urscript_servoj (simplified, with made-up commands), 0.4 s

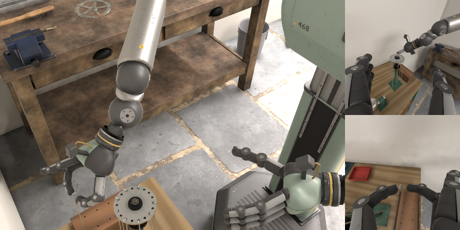R joints 99 16 -125 73 -28 -20 -133, 812 -65 1049, 74 16 -65, 20 -98 -1, 17, tips 0 -19 129, 23 98 134, 0 16 131, -23 103 129. L joints -47 106 18 130 19 -3 172, 554 175 1193, 68 -70 -20, -71 -70 3, 126, tips 0 76 145, 23 -74 147, 0 -74 147, -23 -74 147. Torso joints 834. Base. Camera 867 410 1761, -40 -57 -72, -83 56 1
right: servoj([1.7285, 0.2730, -2.1783, 1.2740, -0.4831, -0.3442, -2.3157])
right: rq_move(221)
right: set_thumb([0.000, -0.019, 0.129])
right: set_index([0.023, 0.098, 0.134])
right: set_middle([0.000, 0.016, 0.131])
right: set_ring([-0.023, 0.103, 0.129])
left: servoj([-0.8174, 1.8532, 0.3167, 2.2725, 0.3335, -0.0469, 3.0031])
left: rq_move(0)
left: set_thumb([0.000, 0.076, 0.145])
left: set_index([0.023, -0.074, 0.147])
left: set_middle([0.000, -0.074, 0.147])
left: set_ring([-0.023, -0.074, 0.147])
set_torso([0.834])
set_base([0.000, 0.000, 0.0000])

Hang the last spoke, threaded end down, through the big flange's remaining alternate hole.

right: rq_move(248)
right: set_thumb([0.000, -0.013, 0.129])
right: set_index([0.023, 0.102, 0.129])
right: set_middle([0.000, 0.008, 0.131])
set_base([0.000, 0.000, 0.0003])
